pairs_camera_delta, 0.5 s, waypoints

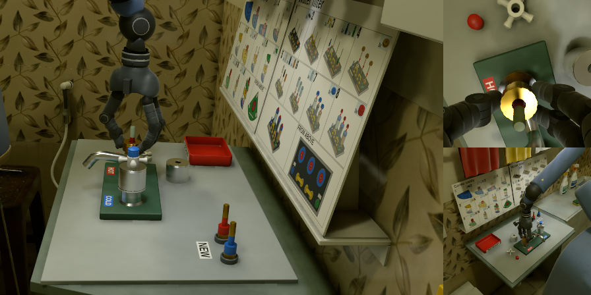R -204 -13 1236, -10 94 33, 97 16 -16, 30, tips 0 -27 176, 15 25 178, -15 26 178. Camera 510, 10 -94 -33

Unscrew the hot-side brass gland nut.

position x=+1 y=+0 z=+1 rotation rx=-1.7 ry=+15.7 rz=+5.7 grip=+9 thumb thumb_x=+0 thumb_y=-5 thumb_z=+1 index index_x=+0 index_y=+4 index_z=+0 middle middle_x=+0 middle_y=+4 middle_z=+0
